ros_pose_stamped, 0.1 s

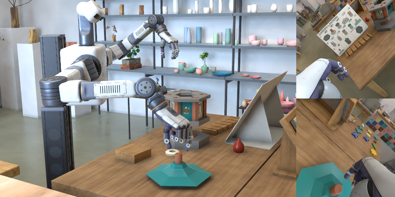R 444 -638 112, 0 0 -100, 92 -40 0, 30, tips 15 16 124, 15 78 125, 7 44 74, -10 40 66, -21 39 60. L 447 310 312, 0 0 -100, -73 68 0, 58, tips 16 -10 124, 24 -83 126, 6 -83 125, -10 -41 66, -21 -39 60. Base. Camera 371 -1917 547, -2 98 -21, 100 1 -2
right_pose: {position: {x: 0.4440, y: -0.6376, z: 0.1117}, orientation: {x: -0.836, y: -0.549, z: 0.000, w: 0.001}}
right_gripper: {position: 0.0296}
right_thumb: {thumb_x: 0.0148, thumb_y: 0.0161, thumb_z: 0.1241}
right_index: {index_x: 0.0150, index_y: 0.0775, index_z: 0.1253}
right_middle: {middle_x: 0.0065, middle_y: 0.0438, middle_z: 0.0744}
right_ring: {ring_x: -0.0103, ring_y: 0.0402, ring_z: 0.0663}
right_little: {little_x: -0.0213, little_y: 0.0388, little_z: 0.0599}
left_pose: {position: {x: 0.4474, y: 0.3100, z: 0.3125}, orientation: {x: 0.400, y: -0.916, z: 0.002, w: 0.001}}
left_gripper: {position: 0.0576}
left_thumb: {thumb_x: 0.0155, thumb_y: -0.0102, thumb_z: 0.1242}
left_index: {index_x: 0.0237, index_y: -0.0825, index_z: 0.1256}
left_middle: {middle_x: 0.0062, middle_y: -0.0830, middle_z: 0.1248}
left_ring: {ring_x: -0.0098, ring_y: -0.0406, ring_z: 0.0660}
left_little: {little_x: -0.0211, little_y: -0.0392, little_z: 0.0598}
base: {forward: 0.0000, left: 0.0000, turn_left: 0.000}

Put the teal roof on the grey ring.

right_pose: {position: {x: 0.4440, y: -0.6376, z: 0.1037}, orientation: {x: -0.836, y: -0.549, z: 0.000, w: 0.001}}
right_gripper: {position: 0.0228}
right_thumb: {thumb_x: 0.0148, thumb_y: 0.0211, thumb_z: 0.1241}
right_index: {index_x: 0.0150, index_y: 0.0725, index_z: 0.1253}
right_ring: {ring_x: -0.0104, ring_y: 0.0403, ring_z: 0.0656}
right_little: {little_x: -0.0210, little_y: 0.0389, little_z: 0.0599}
left_gripper: {position: 0.0577}
left_thumb: {thumb_x: 0.0155, thumb_y: -0.0096, thumb_z: 0.1241}
left_index: {index_x: 0.0238, index_y: -0.0830, index_z: 0.1249}
left_middle: {middle_x: 0.0061, middle_y: -0.0837, middle_z: 0.1257}
left_ring: {ring_x: -0.0098, ring_y: -0.0402, ring_z: 0.0655}
left_little: {little_x: -0.0209, little_y: -0.0392, little_z: 0.0598}
